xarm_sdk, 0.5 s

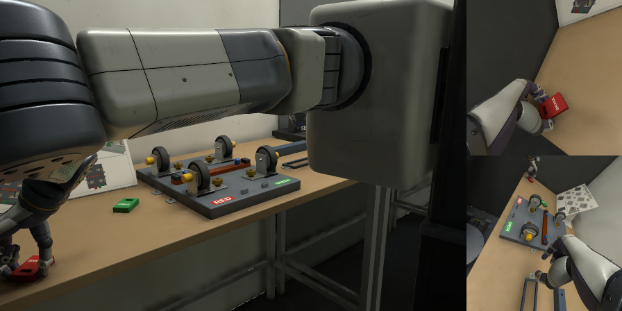R 396 -293 990, 1 0 -100, 45 89 1, 15, tips 15 26 124, 15 68 125, 6 44 75, -10 40 66, -21 39 59. L 426 487 835, 1 0 -100, -79 -61 0, 37, tips 15 -19 124, 24 -71 126, 6 -71 125, -10 -40 66, -22 -39 60. Base. Camera -196 636 1164, 66 -70 -25, -73 -68 -2
right.set_servo_cartesian([396.4, -293.3, 990.1, 179.6, 0.4, 153.1])
right.set_gripper_position(137)
right.move_thumb(15.2, 25.5, 124.0)
right.move_index(15.1, 68.1, 125.3)
right.move_middle(6.4, 43.9, 74.6)
right.move_ring(-9.5, 40.3, 65.6)
right.move_little(-21.3, 39.0, 59.3)
left.set_servo_cartesian([426.5, 487.0, 834.9, -179.8, -0.4, -52.2])
left.set_gripper_position(330)
left.move_thumb(15.4, -19.1, 124.3)
left.move_index(23.8, -71.5, 125.9)
left.move_middle(5.9, -71.3, 125.5)
left.move_ring(-9.7, -40.3, 66.2)
left.move_little(-21.6, -39.2, 59.7)
base.move(0.0, 0.0, 0.0)

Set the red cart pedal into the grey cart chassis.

right.set_servo_cartesian([396.5, -293.2, 990.2, 179.6, 0.4, 153.1])
right.set_gripper_position(134)
right.move_thumb(15.1, 25.7, 124.0)
right.move_index(14.7, 68.0, 125.3)
right.move_middle(6.3, 43.9, 74.1)
right.move_little(-21.0, 39.1, 59.1)
left.set_servo_cartesian([426.1, 485.3, 840.0, -179.9, -0.4, -52.7])
left.set_gripper_position(171)
left.move_thumb(18.1, -48.7, 115.8)
left.move_index(22.0, -57.6, 122.0)
left.move_middle(5.9, -58.9, 120.1)
left.move_ring(-9.7, -40.3, 61.4)
left.move_little(-20.6, -39.2, 56.7)
base.move(-0.1, -0.2, 0.0)
